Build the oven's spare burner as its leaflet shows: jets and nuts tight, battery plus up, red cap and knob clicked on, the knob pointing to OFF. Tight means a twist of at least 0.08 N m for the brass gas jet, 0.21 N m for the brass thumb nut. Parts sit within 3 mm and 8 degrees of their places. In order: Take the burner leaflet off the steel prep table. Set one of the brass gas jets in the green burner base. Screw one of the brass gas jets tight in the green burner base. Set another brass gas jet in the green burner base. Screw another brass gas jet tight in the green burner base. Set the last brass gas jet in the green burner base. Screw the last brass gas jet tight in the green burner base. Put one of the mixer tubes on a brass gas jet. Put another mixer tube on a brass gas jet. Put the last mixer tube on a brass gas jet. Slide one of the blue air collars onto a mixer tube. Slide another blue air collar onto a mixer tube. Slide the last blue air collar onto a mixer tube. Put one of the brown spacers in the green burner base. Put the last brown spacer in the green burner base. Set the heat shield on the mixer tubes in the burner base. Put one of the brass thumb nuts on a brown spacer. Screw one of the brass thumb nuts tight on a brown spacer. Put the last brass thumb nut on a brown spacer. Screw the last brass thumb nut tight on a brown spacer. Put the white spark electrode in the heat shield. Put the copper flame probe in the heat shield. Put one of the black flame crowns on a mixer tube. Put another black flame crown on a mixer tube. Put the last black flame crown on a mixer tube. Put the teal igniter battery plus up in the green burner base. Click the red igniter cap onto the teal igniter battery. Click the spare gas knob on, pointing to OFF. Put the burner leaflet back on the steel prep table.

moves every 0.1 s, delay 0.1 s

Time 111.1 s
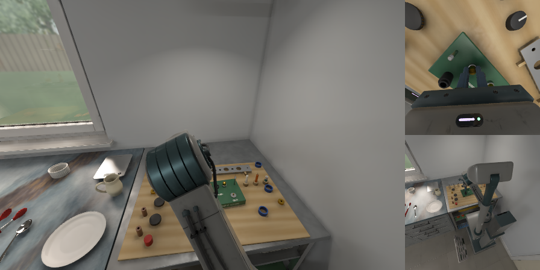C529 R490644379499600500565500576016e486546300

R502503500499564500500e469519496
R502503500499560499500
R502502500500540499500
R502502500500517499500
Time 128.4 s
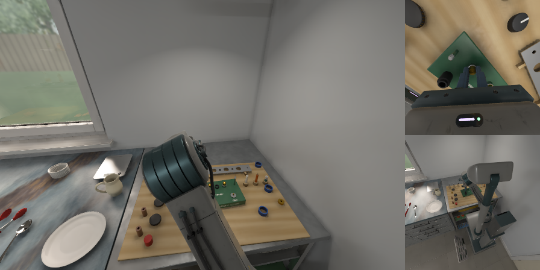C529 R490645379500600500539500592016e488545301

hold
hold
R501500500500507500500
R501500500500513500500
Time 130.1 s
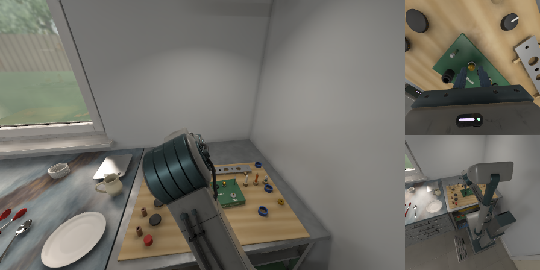C529 R490637380499600500548500588027e489544299

R474478533500498500523
R466493544500497500500
R462503549500497500500
R464508546500497500500
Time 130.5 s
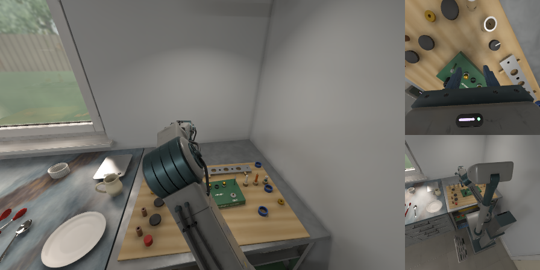C529 R477629396500600500545500589050e484553310

R467509542
R473508534
R480508526500499501500
R488508516
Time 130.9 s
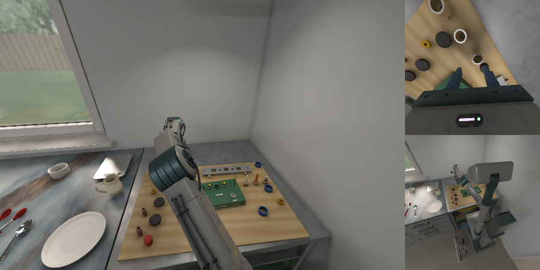C529 R466633410500600499543500590050e481567324

R495509507
hold
R500502500
R500500500
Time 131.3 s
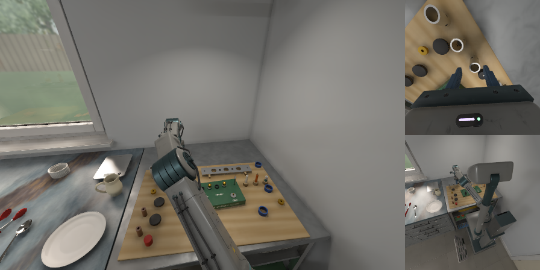C529 R464635412500600500543501590050e481570326

hold
hold
hold
R502505501
R504511502501500500500
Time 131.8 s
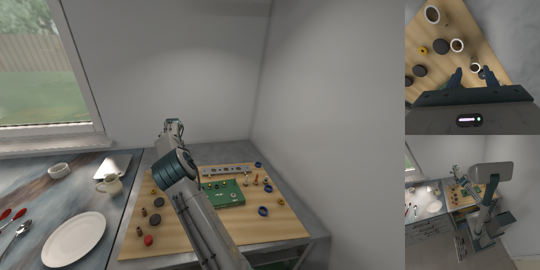C529 R464635412500600500543501590050e481570326

R504518502
R502520501
R500517500
R500511500
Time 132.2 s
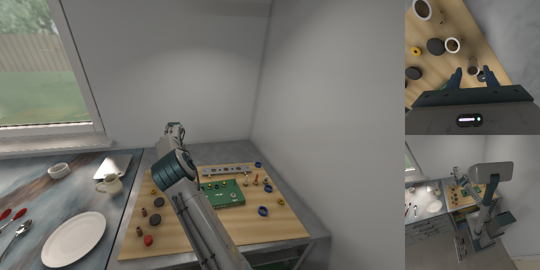C529 R466642413500600500543500590050e480571327

R500505500
R500502500500500500460
R500500500500500500460
R500500500500500500464
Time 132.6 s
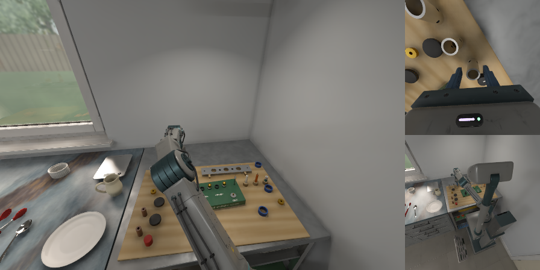C529 R465644413500600500543500590035e480572327

hold
R501499500
R501493500e498500499
R502485499
R507476497
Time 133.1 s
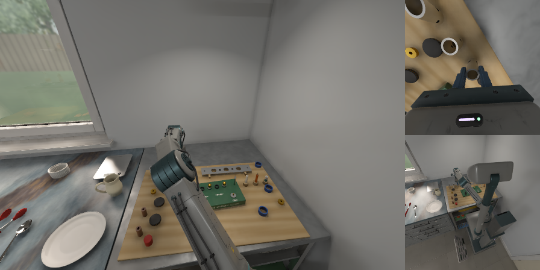C529 R466643413500600500543500590029e479571326

R516471493
R533475486500499500500
R547482480
R556487475499498500500
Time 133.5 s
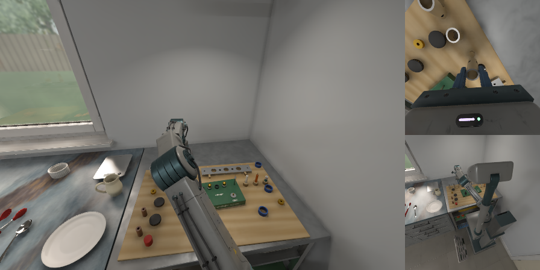C529 R475633409499600501542500591029e484561321

R558487474499498499500
R559487474500498499500
R559487474500498499500
R559487474500497500500
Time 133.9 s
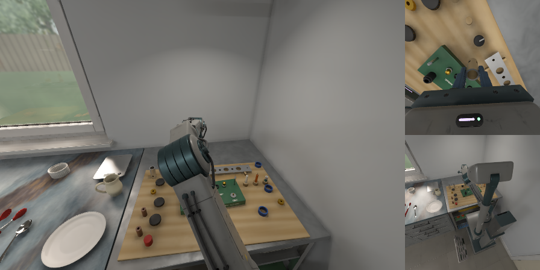C529 R498628399499600501540500592029e494548312

R557487476e523479483
R551489478499498500500
R544492481499499499500
R533500486
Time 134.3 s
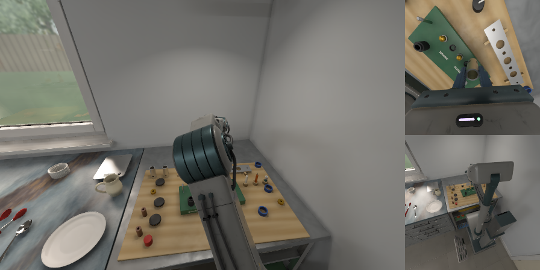C529 R520624389499600500537500593029e503541306

R522508490
R511513495
R504511498500499500500
R501506500
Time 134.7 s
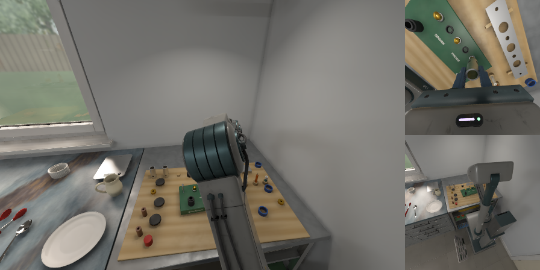C529 R528627385500600500537500593029e505540306

R500502500
hold
hold
hold
R498504500
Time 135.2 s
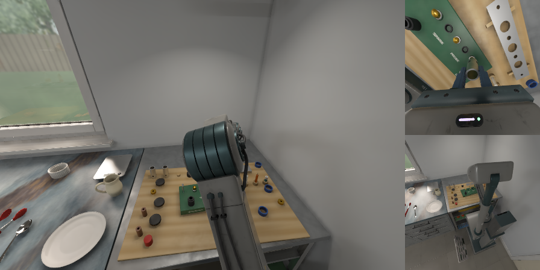C529 R528628385499600500536500593029e505540306

R497509499500501500500
R498514499
R500515500
R501513500
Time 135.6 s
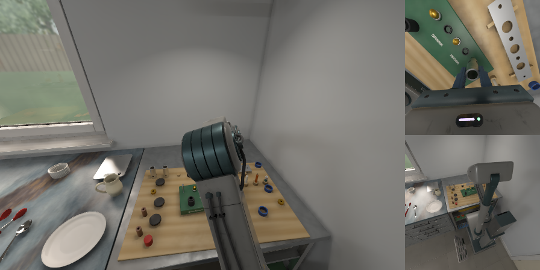C529 R527633385499600500537500593029e503541307

R500510500
R500508500
R500507500
R500505500
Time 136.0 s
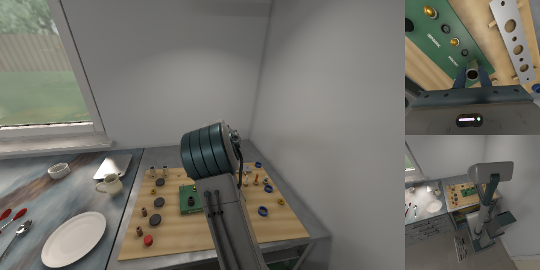C529 R527636385499600500537500593029e503542308

hold
hold
R500501500500500500513
hold
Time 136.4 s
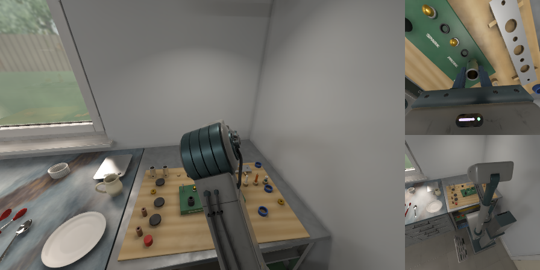C529 R527637385499600500537500593031e503542309

hold
hold
R500496500
R500489500
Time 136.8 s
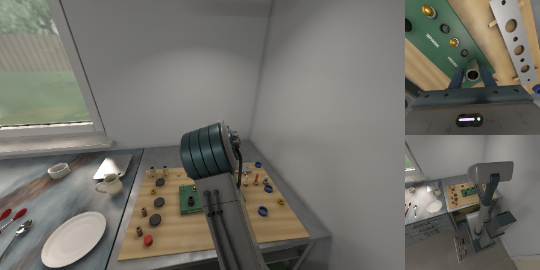C529 R527637385499600500537500593042e503542309

R497479501
R491468502
R479468507500499500508
R464479512
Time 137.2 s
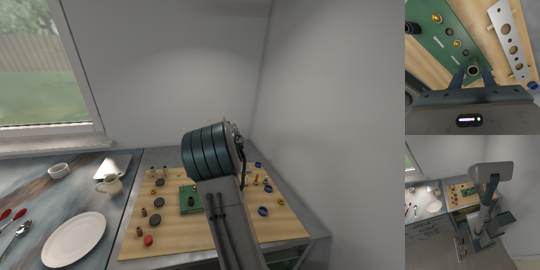C529 R523626387499600501536500593050e503540305

R450494516
R441504518
R438507519
R438509520
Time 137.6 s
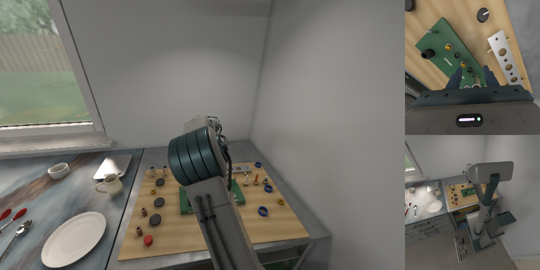C529 R501625394500600500536500593050e495545309

R438509520500499500500e472525515
R438509520e472528516
R437509520e475530517
R438509520e478532519
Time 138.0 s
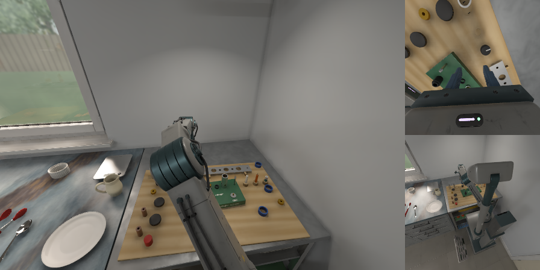C529 R476629402500600500535500594050e484557315

R441508519500499501500e481535521
R446508517
R454507515
R464506512
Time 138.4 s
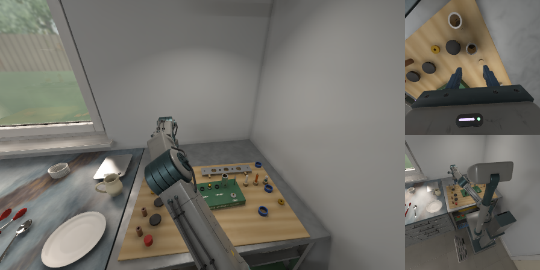C529 R456632408500600500534500594050e478567322

R475507508
R488509504
R496507502
R499503500
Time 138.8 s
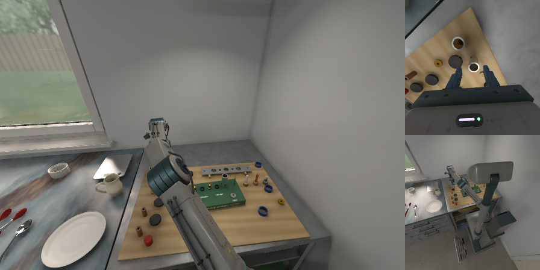C529 R447635411500600500534500594050e476577328

hold
hold
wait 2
R503505501
R504511501
